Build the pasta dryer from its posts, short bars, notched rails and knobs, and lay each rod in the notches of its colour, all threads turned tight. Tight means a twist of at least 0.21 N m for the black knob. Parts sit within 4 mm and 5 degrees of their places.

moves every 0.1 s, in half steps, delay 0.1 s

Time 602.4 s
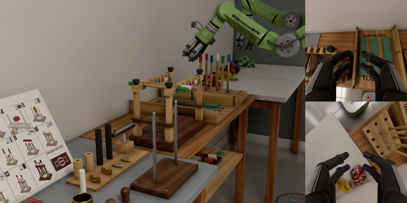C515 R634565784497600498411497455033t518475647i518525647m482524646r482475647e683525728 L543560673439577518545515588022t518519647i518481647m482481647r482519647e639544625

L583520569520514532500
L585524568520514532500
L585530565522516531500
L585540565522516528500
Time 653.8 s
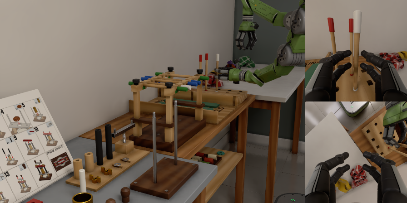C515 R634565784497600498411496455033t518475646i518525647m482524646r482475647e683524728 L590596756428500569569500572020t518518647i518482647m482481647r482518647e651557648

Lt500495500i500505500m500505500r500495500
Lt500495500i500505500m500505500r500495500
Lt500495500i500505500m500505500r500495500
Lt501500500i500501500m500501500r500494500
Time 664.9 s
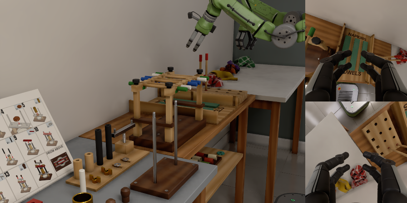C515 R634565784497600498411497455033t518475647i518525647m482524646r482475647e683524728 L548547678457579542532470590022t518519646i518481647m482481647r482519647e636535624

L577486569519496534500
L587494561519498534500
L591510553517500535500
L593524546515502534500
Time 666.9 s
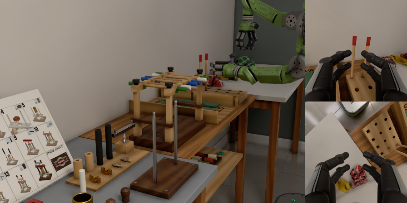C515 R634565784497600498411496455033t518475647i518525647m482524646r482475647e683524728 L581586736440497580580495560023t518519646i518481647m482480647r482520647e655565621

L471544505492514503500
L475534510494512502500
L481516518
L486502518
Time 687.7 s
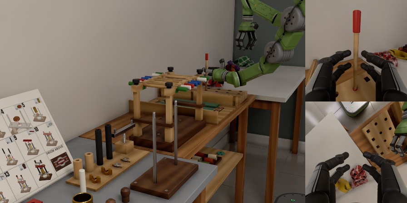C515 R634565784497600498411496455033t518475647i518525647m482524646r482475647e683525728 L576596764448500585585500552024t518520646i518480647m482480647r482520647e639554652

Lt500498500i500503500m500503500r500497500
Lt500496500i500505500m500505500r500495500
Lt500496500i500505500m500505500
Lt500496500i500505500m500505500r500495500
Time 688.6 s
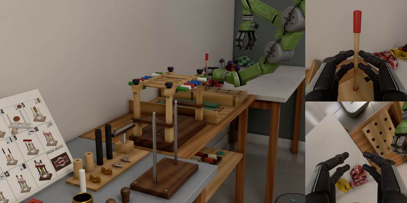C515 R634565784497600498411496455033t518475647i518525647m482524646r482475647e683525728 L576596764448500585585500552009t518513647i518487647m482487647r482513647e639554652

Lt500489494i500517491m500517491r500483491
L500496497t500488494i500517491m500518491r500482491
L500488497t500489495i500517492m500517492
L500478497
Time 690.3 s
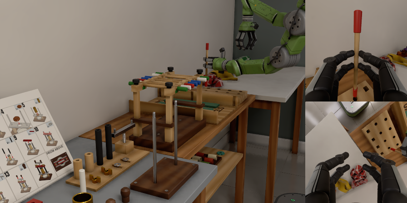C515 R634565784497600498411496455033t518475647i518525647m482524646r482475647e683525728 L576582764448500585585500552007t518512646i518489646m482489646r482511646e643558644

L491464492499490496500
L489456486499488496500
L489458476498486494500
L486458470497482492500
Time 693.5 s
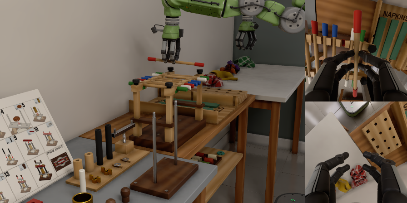C515 R634565784497600498411496455033t518475646i518525647m482524646r482475647e683525728 L518560635497600505538496592007t518512646i518489646m482489646r482511646e597502621

L500536454493514498500
L499536480494508499500
L502528496
hold
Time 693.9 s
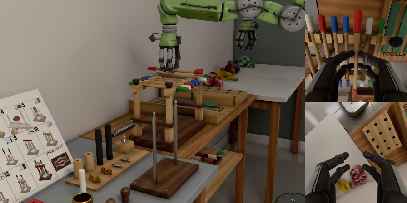C515 R634565783497600498411497455033t518475647i518525647m482524646r482475647e683525728 L517567624501600500548499588007t518512646i518489646m482489646r482511646e594504618

L503504500
hold
hold
hold
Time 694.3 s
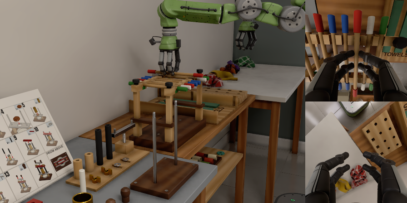C515 R634565784497600498411497455033t518475646i518525647m482524646r482475647e683525728 L517569625501600500548500588007t518512646i518489646m482489646r482511646e594505618

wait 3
L504498502
hold
L504498502
hold
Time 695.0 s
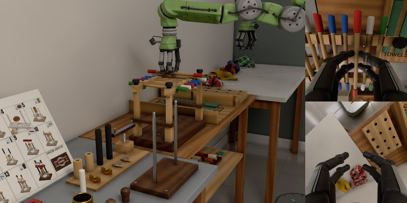C515 R634565784497600498411497455033t518475646i518525647m482524646r482475647e683525728 L517569625500600500548500588007t518512646i518489646m482489646r482511646e594505618

hold
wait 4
L506504498
L508510497
L506514498
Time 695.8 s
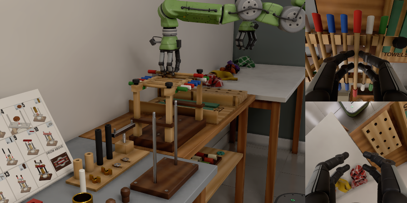C515 R634565784497600498411497455033t518475646i518525647m482524646r482475647e683525728 L517569625500600500548500588007t518512646i518489646m482489646r482511646e594505618

L503516498
L502516499
L503516500
L503508500
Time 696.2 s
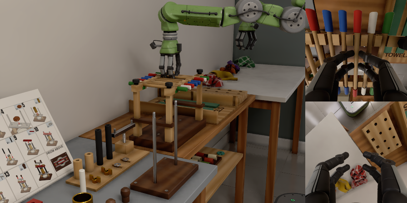C515 R634565784497600498411497455033t518475646i518525647m482524646r482475647e683525728 L518574625501600500548500588007t518512646i518489646m482489646r482511646e595507618

hold
hold
hold
Li500515494m500516493r500483492
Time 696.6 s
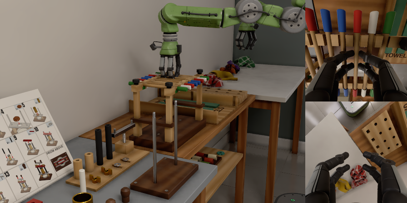C515 R634565784497600498411497455033t518475646i518525647m482524646r482475647e683525728 L518574625501600500548500588007t518512646i518489646m482489646r482511646e595508618

Lt500495498i500507498m500508497r500492497
Lt500501500i500501500m500500501r500500501
Li500499500m500499500r500501500
Lt500501500i500499500m500499500r500501500
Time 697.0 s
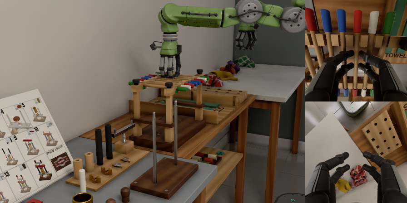C515 R634565784497600498411497455033t518475646i518525647m482524646r482475647e683525728 L518574625500600500548500588009t518513646i518488647m482488647r482513647e595508618

Li500499499m500499499r500501499
Li500501499m500501499r500499499
L503498500t500504499i500496499m500496499r500504499
L503494500i500495500r500505500
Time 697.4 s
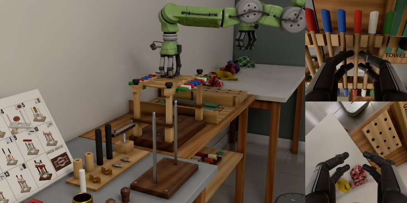C515 R634565784497600498411497455033t518475647i518525647m482524646r482475647e683525728 L518574625500600500548500588011t518514646i518487646m482487646r482513646e595508618

L503492500t500502500m500495500r500505500
Li500498500m500498500
L504496499
L503496498i500501500m500501500
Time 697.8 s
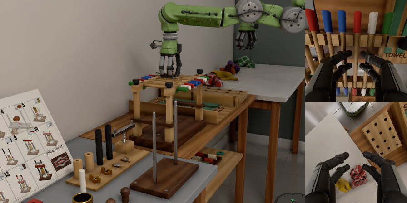C515 R634565784497600498411497455033t518475646i518525647m482524646r482475647e683525728 L518574625500600500548500588018t518517646i518483646m482483646r482517646e595508618

Lr500500501
L503498500i500499501m500499501r500500501
Lt500501501
L503484500
L503462500501500502500i500499500r500501500
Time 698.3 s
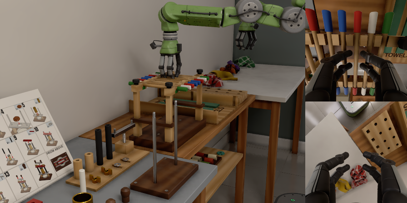C515 R634565784497600498411497455033t518475647i518525647m482524646r482475647e683525728 L518573625501600500548500588018t518517646i518483646m482482646r482518646e595508618

L504440499503500508500t500504500i500496500m500496500r500504500
L506428498508502517500t500501500i500499500m500499500r500501500
L506424498510502523500t500505500i500495500m500495500r500505500
L506424498513500523500t500501500i500499500m500499500r500501500
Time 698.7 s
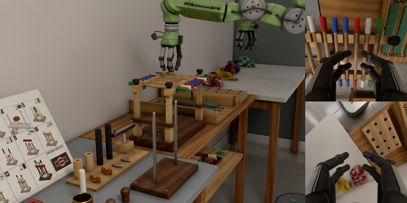C515 R634565784497600498411497455033t518475646i518525647m482524646r482475647e683525728 L518563625494600503549501587024t518520647i518481646m482480647r482520647e599505617

L506428498513500523500t500506500i500494500m500494500r500506500
L503430498513500523500t500502500i500498500m500498500r500502500
L502440499512500518500t500505500i500494500m500495500r500505500
L502454499510500513500m500496500r500504500
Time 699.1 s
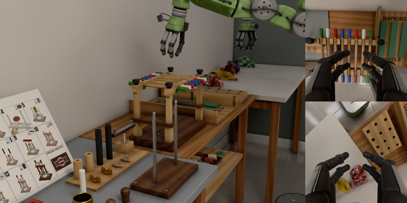C515 R634565784497600498411497455033t518475647i518525647m482524646r482475647e683525728 L518547625477597512549501587032t518524647i518476647m482476647r482524647e607506615

L504474499506500508500
hold
hold
L502498499
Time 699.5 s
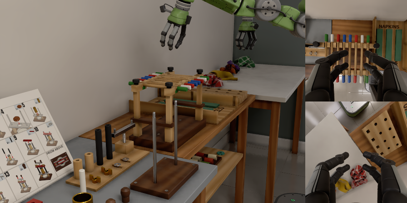C515 R634565784497600498411497455033t518475646i518525647m482524646r482475647e683525728 L518541625471594516548500587039t518527647i518472647m482472647r482528647e610506614

hold
hold
hold
hold
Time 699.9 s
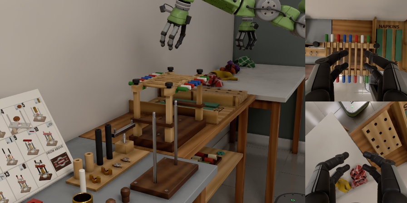C515 R634565784497600498411497455033t518475647i518525647m482524646r482475647e683525728 L518541625471594516548500587039t518527647i518472647m482472647r482528647e610506613

hold
hold
hold
hold
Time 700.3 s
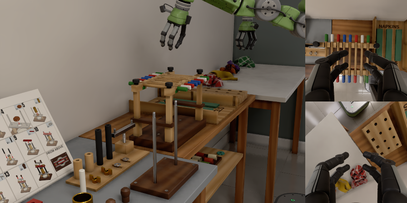C515 R634565784497600498411497455033t518475646i518525647m482524646r482475647e683525728 L518541625471594516549500587039t518527647i518472647m482472647r482528647e610506613

hold
hold
hold
hold
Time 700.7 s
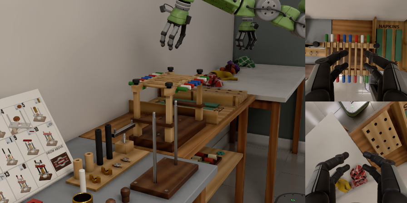C515 R634565784497600498411497455033t518475646i518525647m482524646r482475647e683525728 L518541625471594516549500587039t518527647i518472647m482472647r482528647e610506613

done
